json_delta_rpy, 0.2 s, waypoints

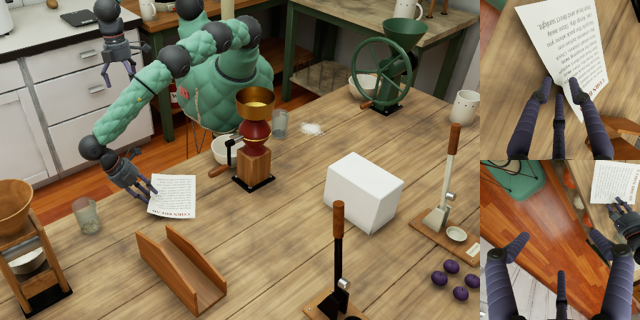R 479 93 279, -1 14 -99, -1 99 14, 99. L 581 356 26, -47 27 -84, -73 41 54, 34. Camera 978 1318 958, -49 -61 -62, -78 63 0

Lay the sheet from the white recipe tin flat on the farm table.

{"right": {"position": {"x": -16.3, "y": 46.2, "z": -52.6}, "rotation": {"roll": 10.3, "pitch": 0.1, "yaw": 0.0}, "grip": 0.58}, "left": {"position": {"x": 5.4, "y": -3.7, "z": 2.9}, "rotation": {"roll": -0.6, "pitch": -0.6, "yaw": 0.0}, "grip": 0.64}}
